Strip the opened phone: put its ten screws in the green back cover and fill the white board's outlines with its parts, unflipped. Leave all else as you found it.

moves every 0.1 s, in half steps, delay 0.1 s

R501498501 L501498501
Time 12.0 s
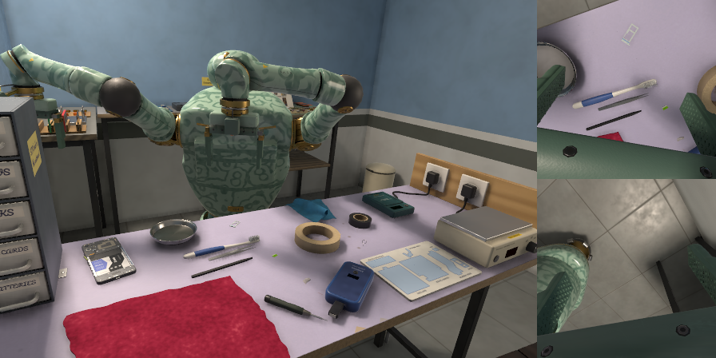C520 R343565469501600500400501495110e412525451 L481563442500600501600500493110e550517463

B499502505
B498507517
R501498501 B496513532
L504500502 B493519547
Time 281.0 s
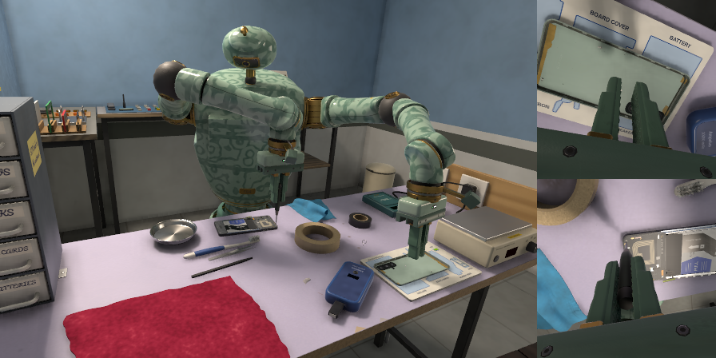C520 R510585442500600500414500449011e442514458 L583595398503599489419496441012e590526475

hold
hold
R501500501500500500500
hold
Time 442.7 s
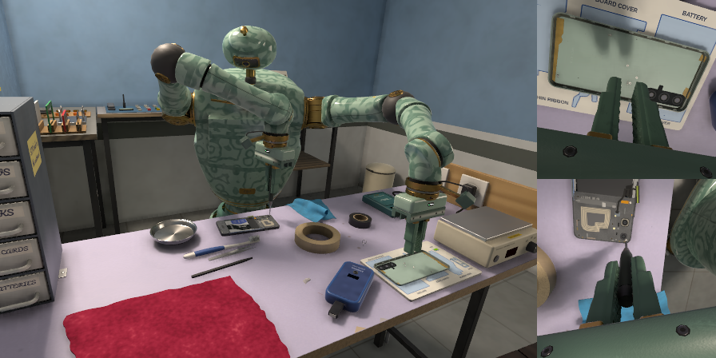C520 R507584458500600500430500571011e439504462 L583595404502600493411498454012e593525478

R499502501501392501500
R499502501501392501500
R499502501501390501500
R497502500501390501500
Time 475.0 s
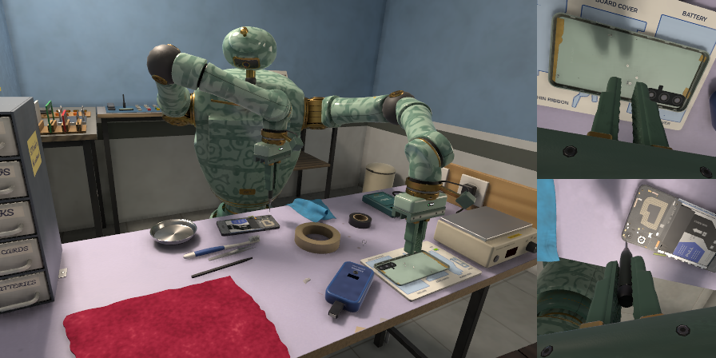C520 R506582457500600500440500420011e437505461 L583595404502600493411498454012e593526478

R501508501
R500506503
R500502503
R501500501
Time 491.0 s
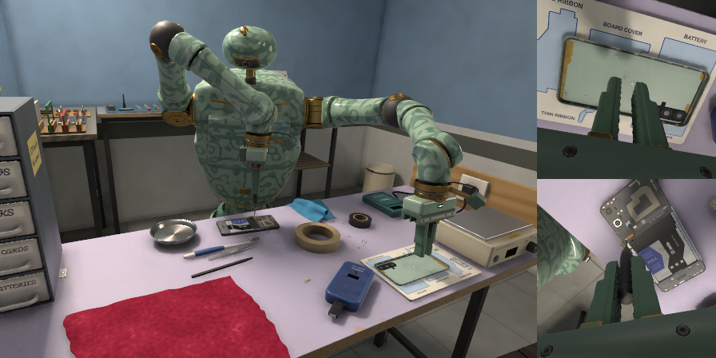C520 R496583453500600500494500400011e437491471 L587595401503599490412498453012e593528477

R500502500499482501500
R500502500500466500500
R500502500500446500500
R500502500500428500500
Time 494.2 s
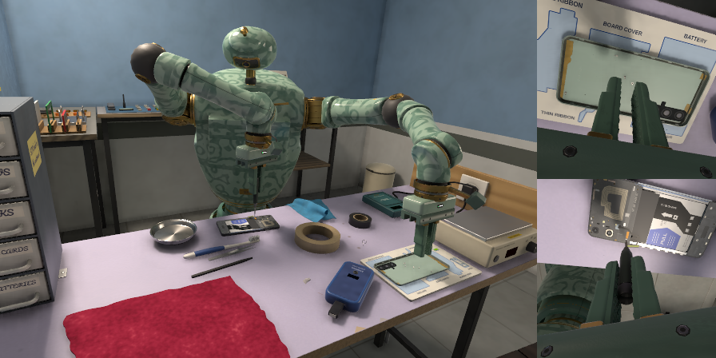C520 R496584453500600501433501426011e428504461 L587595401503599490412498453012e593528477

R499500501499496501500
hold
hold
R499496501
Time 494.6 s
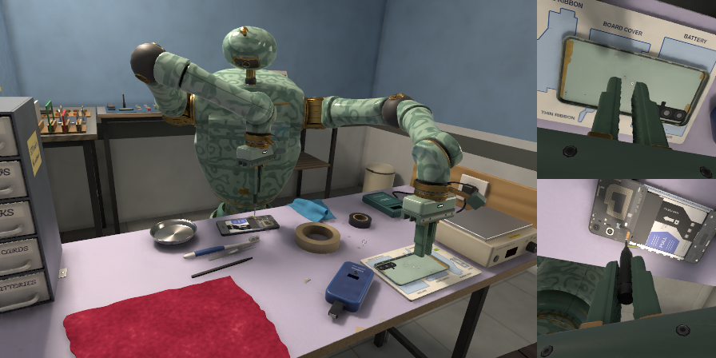C520 R495584453500600500436500423011e428504461 L587595401503599490412498453012e593528477

R499492501500504500500
R500490503500514500500
R500490503500530500500
R501492501500566500500
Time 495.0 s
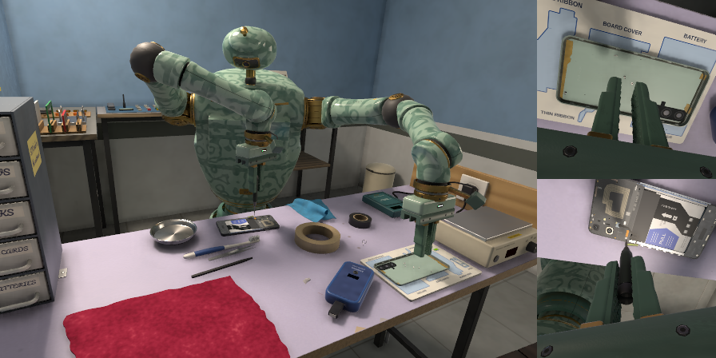C520 R495582453500600500431500428011e428504461 L587595401503599490412498453012e593528477

R501494501499598499500e505490506
R501496501499612499500
R501498501499614499500
R501498501499614499500
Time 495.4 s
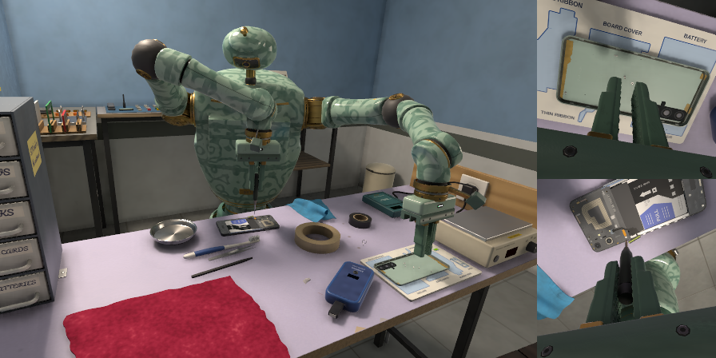C520 R496581454500600500400500493011e428502462 L587595401503599490412498453012e593528477

R501498501499614499500
R501498501499616499500
R501500501499616499500e507488507
R500500500499616499500
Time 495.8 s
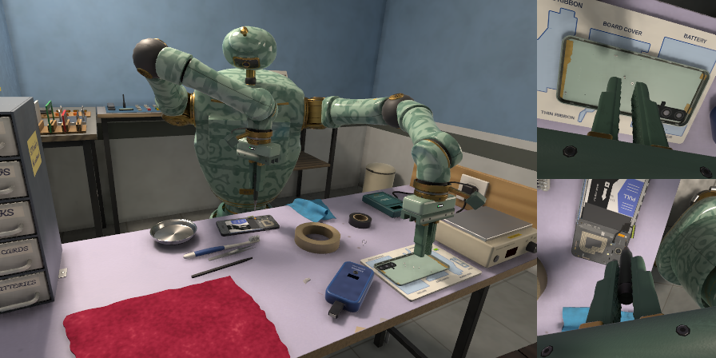C520 R496581454500600500430500572011e429502462 L587595401503599490412498453012e593527477

R500498500499614499500
R500498500499614499500
R500498500499614499500
R500498500499614499500
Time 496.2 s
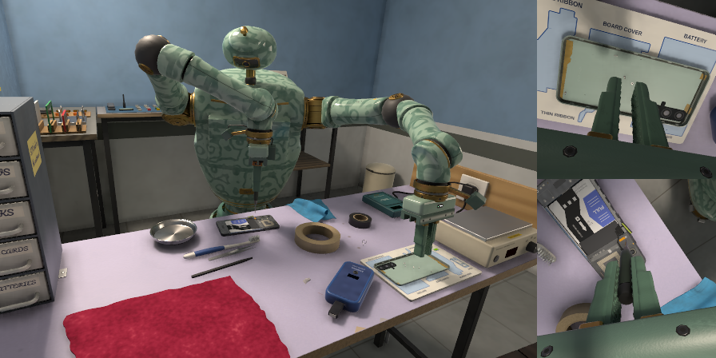C520 R496581453500600500510500600011e430499463 L587595401503599490412498453012e593527477

R499500501499614499500e508488509
R499500501500616500500
R499498501500616500500
R500498500499616499500
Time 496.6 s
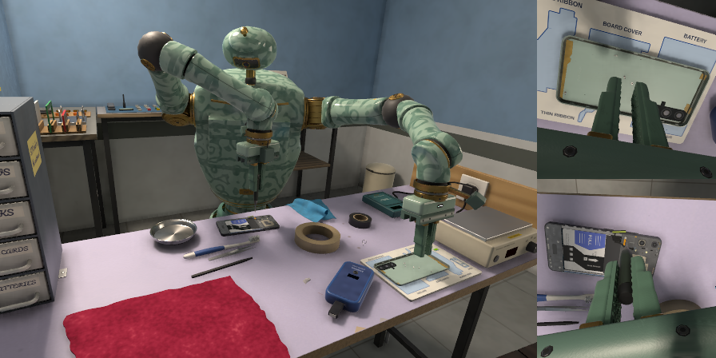C520 R496581453500600500583500556011e431497465 L587595401503599490412498453012e593528477

R499498501497614500500
R499498501497614500500
R499500501499614499500e511482515
R497500503499616499500
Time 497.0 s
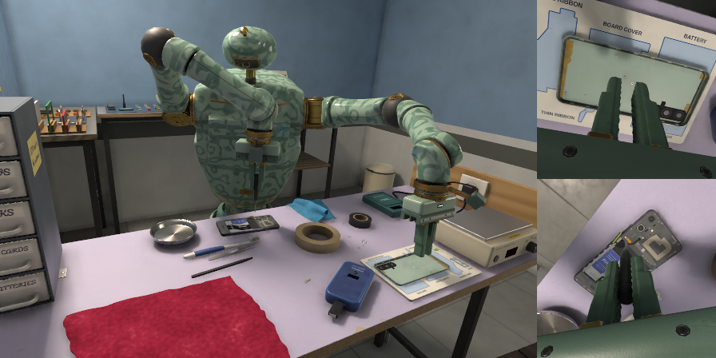C520 R496581453500600500596500474011e433495467 L587595401503599490412498453012e593528477

R499498501499614499500
R499498501499614499500e500496503
R499498501499616499500
R500498503499616499500
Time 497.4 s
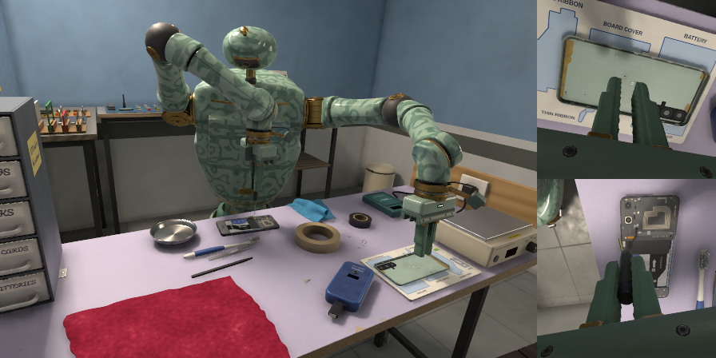C520 R496581453500600500542500409011e434492469 L587595401503599490412498453012e593527477

R500498503499606499500
R500498503500566500500
R500500503501524499500
hold
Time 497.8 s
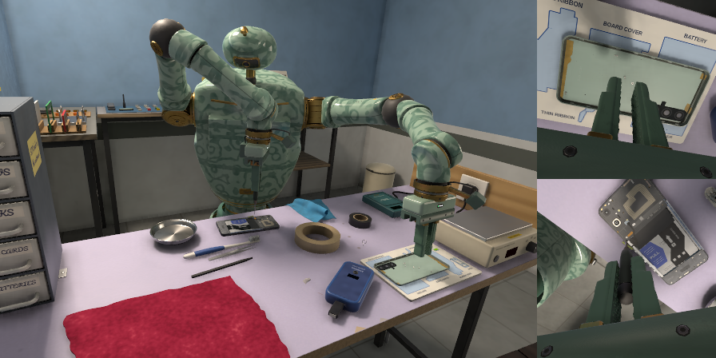C520 R496581454500600500482500402011e437489472 L587595401503599490412498453012e593527477

R499498501
R499498501
R499504501
R500508500
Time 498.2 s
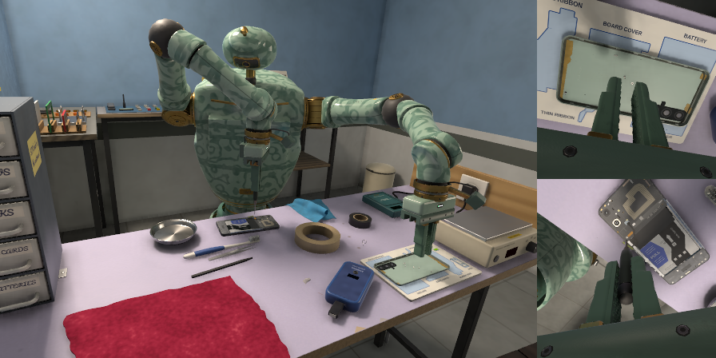C520 R496582454500600500481500402011e436489472 L587595401503599490412498453012e593527477

R500508500
R499506501
hold
hold
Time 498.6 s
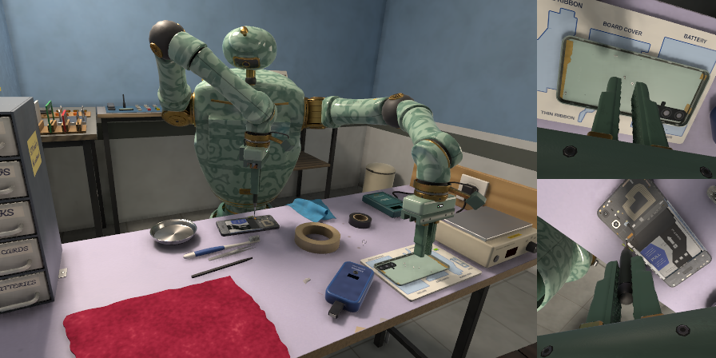C520 R496583454500600500481500402011e437490471 L587595401503599490412498453012e593527477

hold
hold
R500496500
R500494500
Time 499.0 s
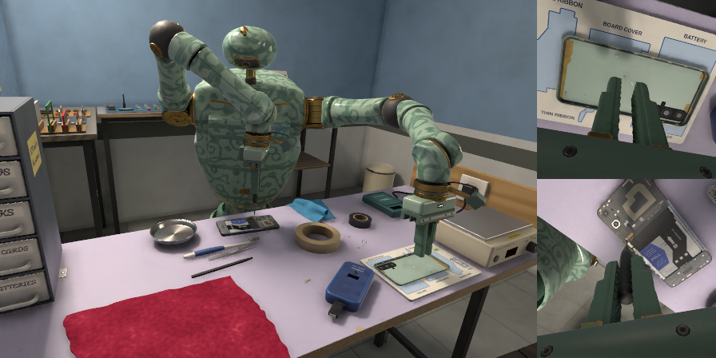C520 R496583454500600500481500402011e437490471 L587595401503599490412498453012e593527477

hold
hold
R500500500
R500504500
hold
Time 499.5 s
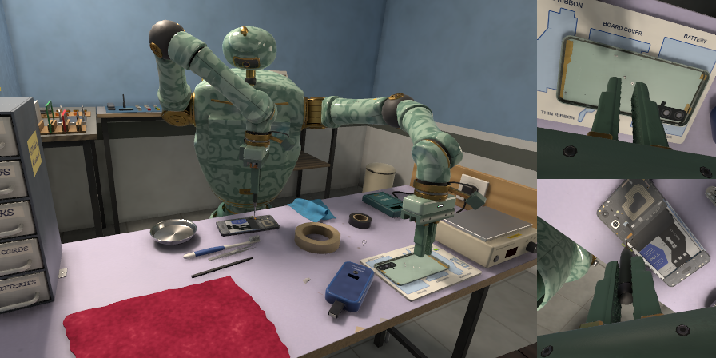C520 R496583453500600500481500402011e436490471 L587595401503599490412498453012e593527477

hold
hold
hold
R499500501500484500500
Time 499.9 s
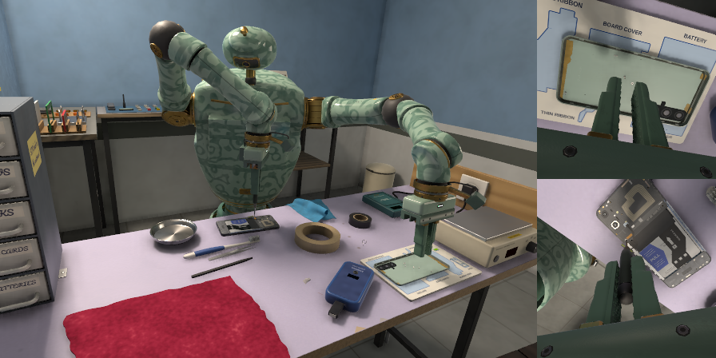C520 R496583453500600500481500402011e437490471 L587595401503599490412498453012e593527477

R499502501500464500500
R499502501500444500500
R501502501500428503500
R501502501501410501500
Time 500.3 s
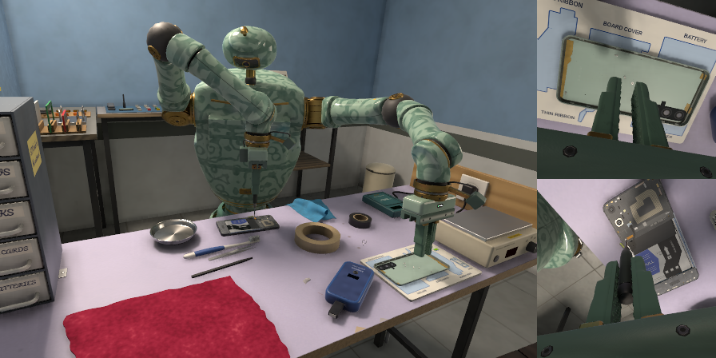C520 R496583453500600500513500401011e435492470 L587595401503599490412498453012e593527477

R500502500501396501500
R500502500503392500500
R501502501501392501500
R501502501500390500500
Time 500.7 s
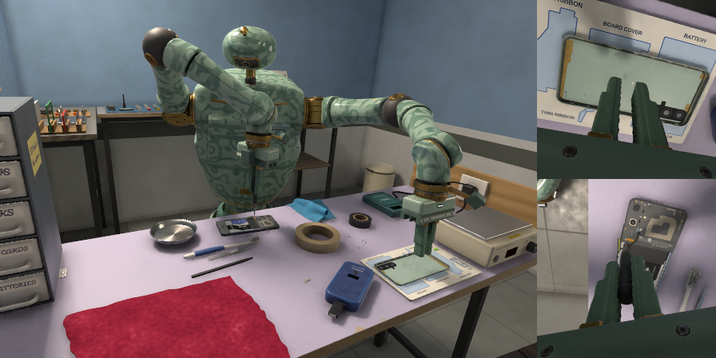C520 R496583453499600500578501438011e434495467 L587595401503599490412498453012e593528477

R501502501501390499500
R501502501503392500500
R501502501501390501500
R500500503501390501500
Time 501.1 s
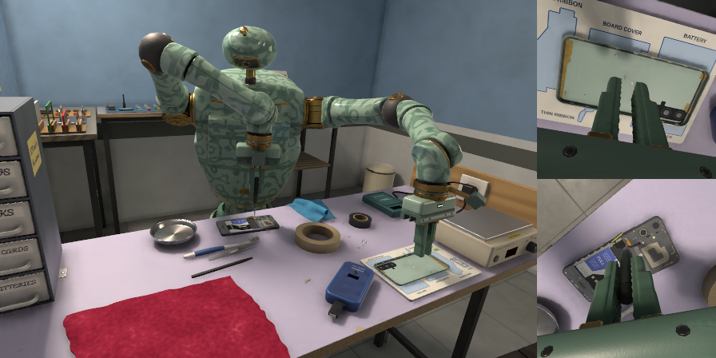C520 R496583453499600500599501515011e432498465 L587595401503599490412498453012e593527477

R500500503503392500500
R500500503503392500500
R501500504503392500500e497504497
R501500504501392501500
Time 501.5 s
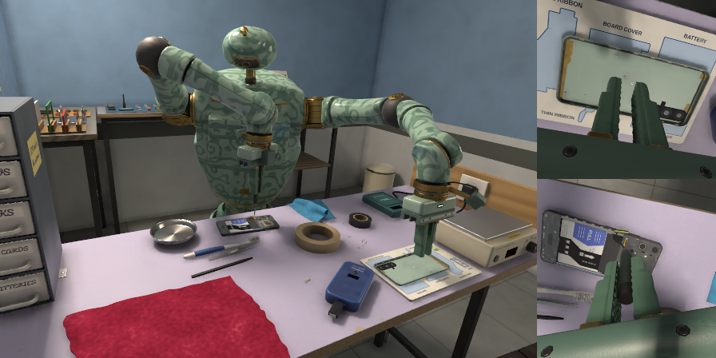C520 R496583453500600500556500583011e431500463 L587595401503599490412498453012e593527477

R500500503501392501500
R500500503503392500500
R499500501503394500500
R498500504500392500500
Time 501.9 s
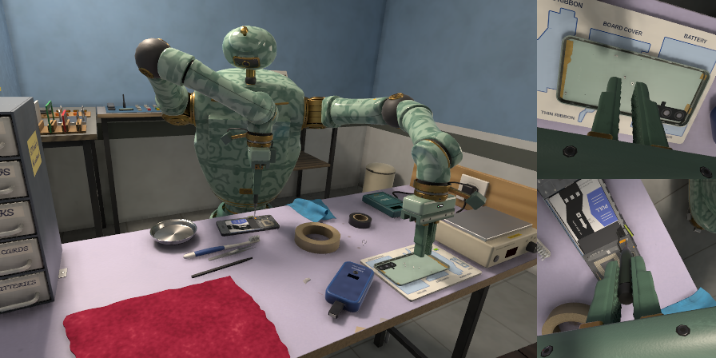C520 R496583453500600500478500598011e430501462 L587595401503599490412498453012e593527477

R498500504501392501500
R499500501501392501500
R499500501501392501500
R499500501501392501500
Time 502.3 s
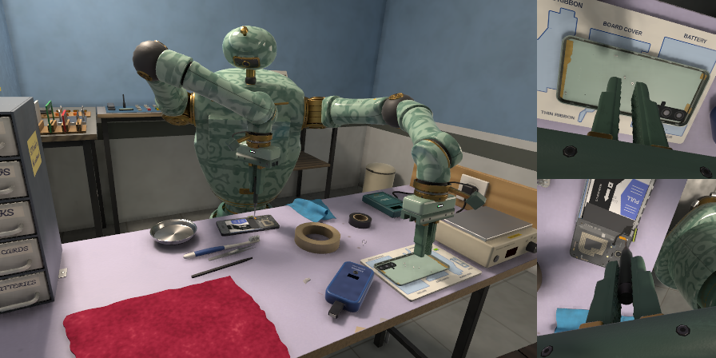C520 R496583453500600500414500551011e429503461 L587595401503599490412498453012e593527477

R499500501501392501500
R497500500501392501500e501498501
R497500500501392501500
R499500501501392501500
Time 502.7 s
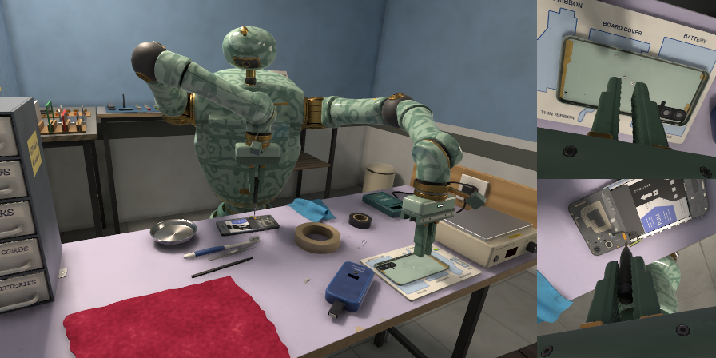C520 R495584453500600500404500471011e428503461 L587595401503599490412498453012e593527477

R499500501501400501500
R499500501501438501500
R500500500500478500500
R501500501500496500500
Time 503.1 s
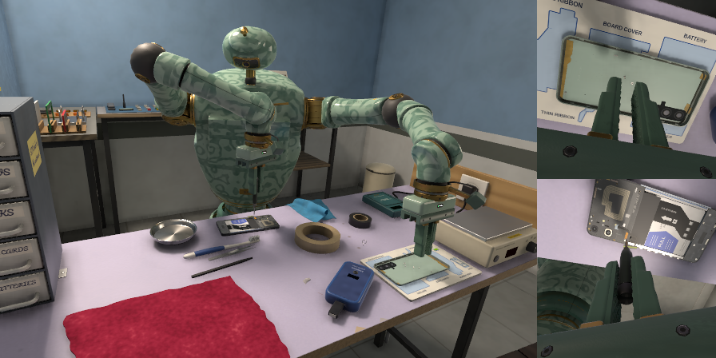C520 R495584453500600500436500423011e428504461 L587595401503599490412498453012e593527477

hold
hold
hold
R500494503
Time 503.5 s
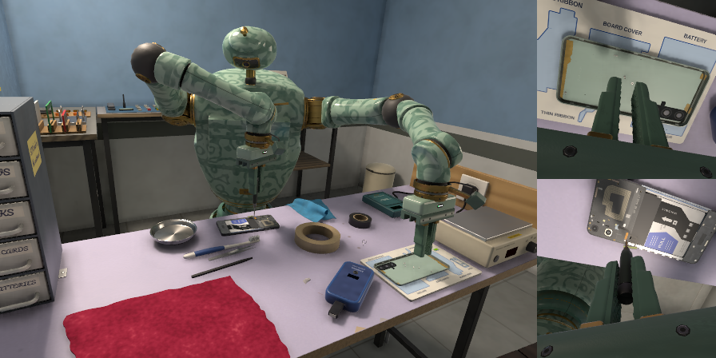C520 R495584453500600500436500423011e428504461 L587595401503599490412498453012e593528477

R500490506500502500500
R498488504500514500500
R500490503500532500500
R501494501499566499500
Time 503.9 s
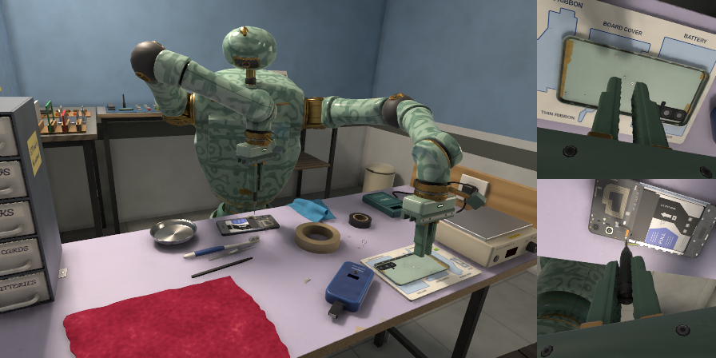C520 R495582454500600500431500428011e428503461 L587595401503599490412498453012e593528477

R501494501499598499500
R501496501499612499500
R501498501499614499500e505490506
R501500501499614499500
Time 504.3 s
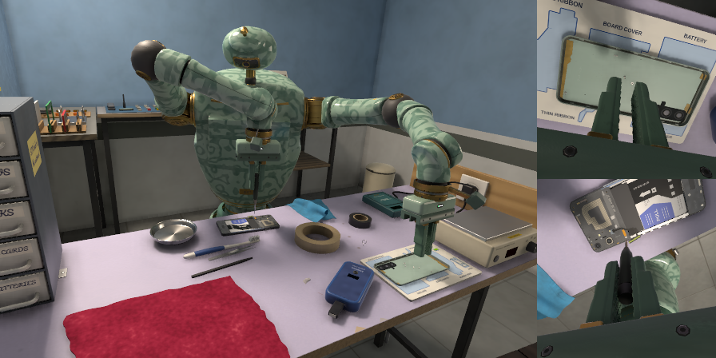C520 R496581454500600500400500493011e428503462 L587595401503599490412498453012e593528477

R501498501499614499500
R501498501499614499500
R500498500499616499500
R500498500499614499500
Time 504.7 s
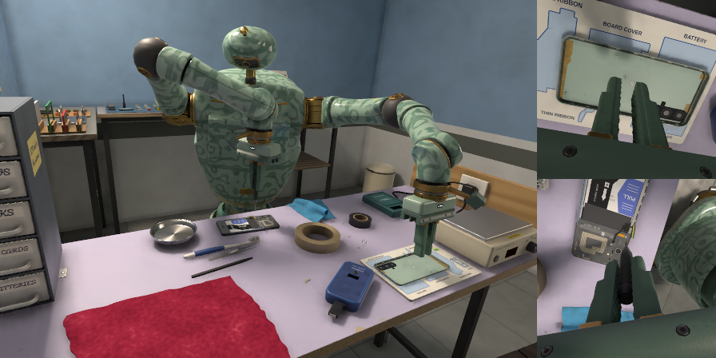C520 R496581454500600500430500571011e429501462 L587595401503599490412498453012e593527477

R500498500499614499500e504488507
R500500500499616499500
R500500500499616499500
R500498500499614499500
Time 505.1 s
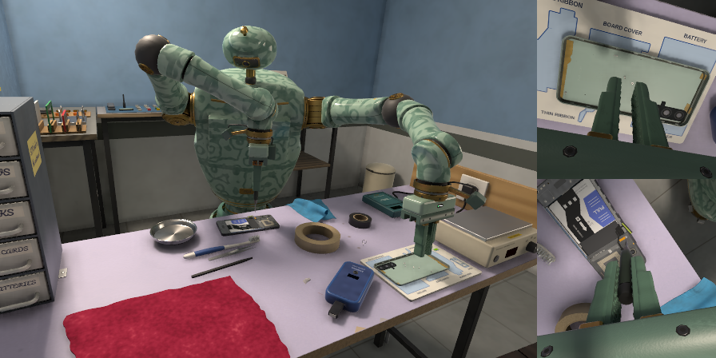C520 R496581454500600500510500600011e430499464 L587595401503599490412498453012e593527477

R500498500497614500500
R499498501497614500500e508488509
R499498501499614499500
R499498501499616499500
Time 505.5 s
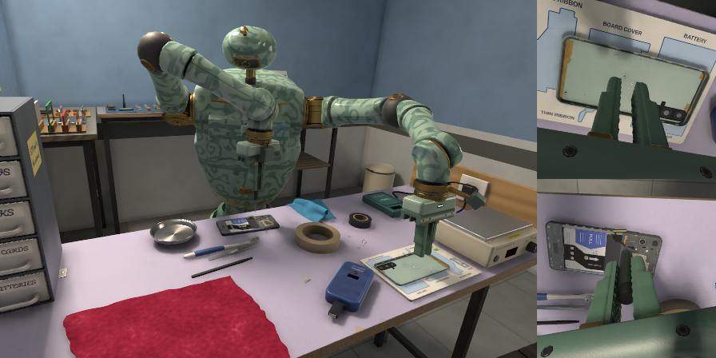C520 R496581454500600500582500557011e431498465 L587595401503599490412498453012e593527477

R499500501499616499500e508484512
R499500501499614499500
R499498501499614499500
R499498501499616499500
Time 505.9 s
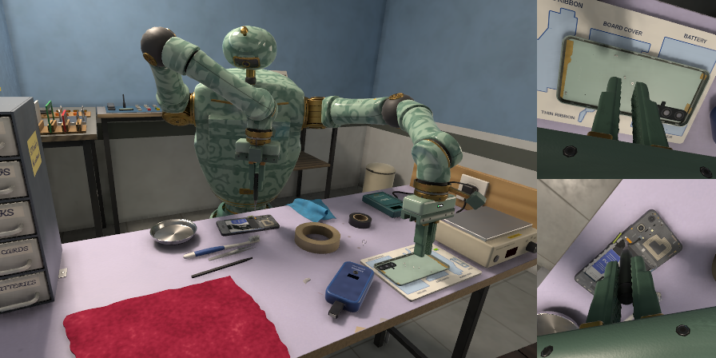C520 R496581453500600500597500474011e432495467 L587595401503599490412498453012e593527477

R499498501499614499500
R499498501499614499500
R500498503499616499500e504496504
R500500503499614499500
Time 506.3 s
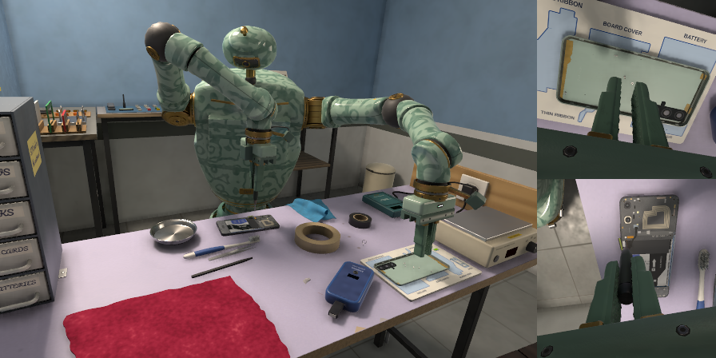C520 R496581453500600499542499409011e434492469 L587595401503599490412498453012e593527477

R497500503499606499500
R499498501500568500500
hold
hold
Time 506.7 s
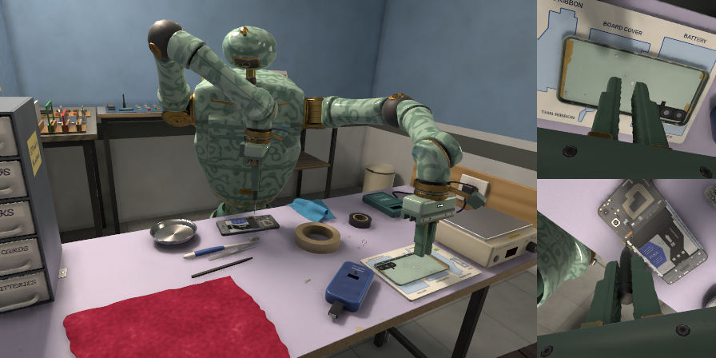C520 R496581454500600500481500402011e436490471 L587595401503599490412498453012e593527477

hold
R499504501
R499508501
R499510501
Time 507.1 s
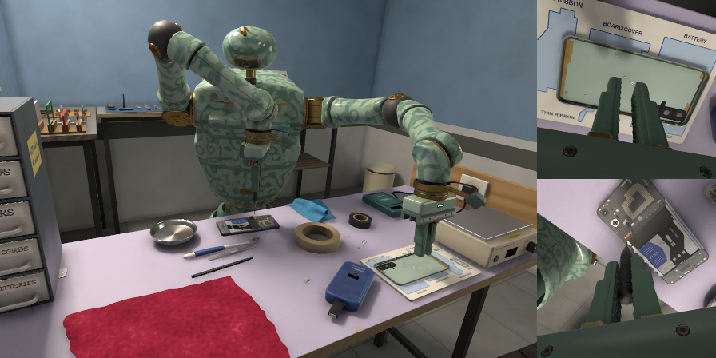C520 R496582454499600500481500402011e436490471 L587595401503599490412498453012e593528477

R500506503
R500502503
hold
hold
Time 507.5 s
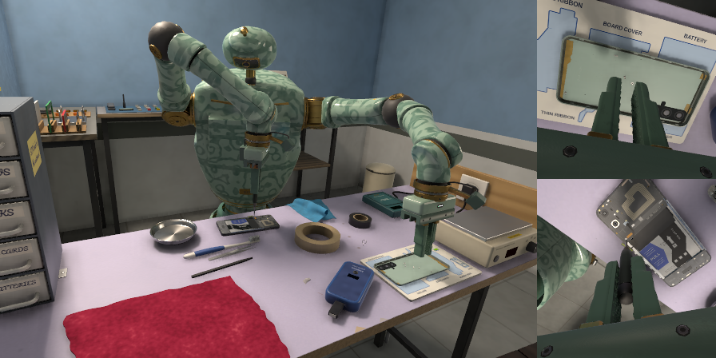C520 R496583454499600500482500402011e436491470 L587595401503599490412498453012e593528477

R500496500
R500494500
hold
hold
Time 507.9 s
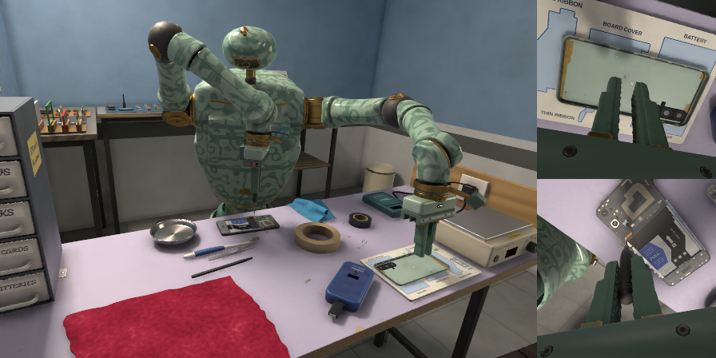C520 R496583454499600500482500402011e436491470 L587595401503599490412498453012e593528477

R501500501
R501502501
hold
R499500501
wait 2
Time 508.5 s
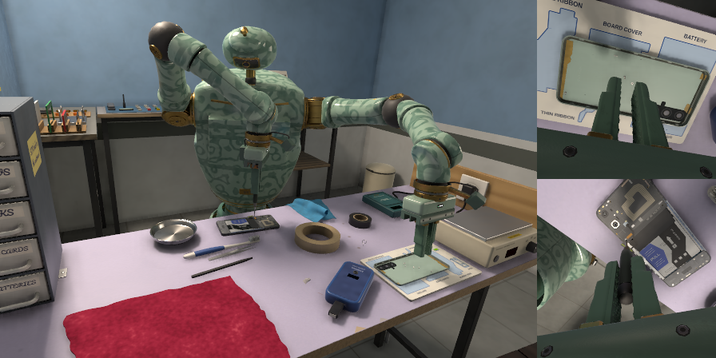C520 R496583454500600500482500402011e436491470 L587595401503599490412498453012e593528477

R499500501500484500500
R500502500500464500500
R501500501501444499500
R501500501501428499500
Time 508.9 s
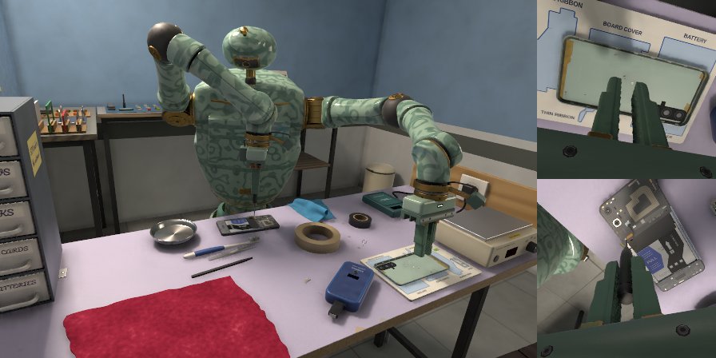C520 R496583454500600500500500400011e436492470 L587595401503599490412498453012e593528477

R500502500500412500500
R500502500501398501500
R500500500501392501500
R501500501500392500500
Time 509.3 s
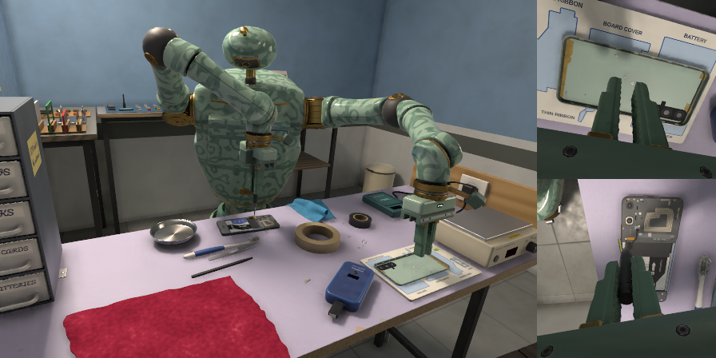C520 R496583453500600500564500424011e434495467 L587595401503599490412498453012e593528477

R501500501501392499500
R501500501503392500500
R501500501501392501500e497508494
R501500501500392500500
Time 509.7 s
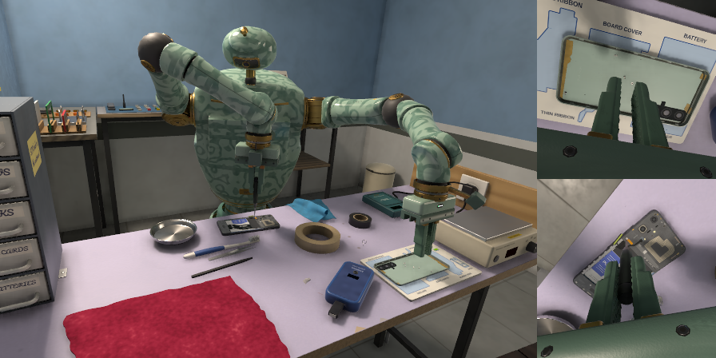C520 R496584453500600500600500495011e432498465 L587595401503599490412498453012e593528477

R500500503500392500500
R500500503501390501500
R500500503501392501500
R501500501501392501500
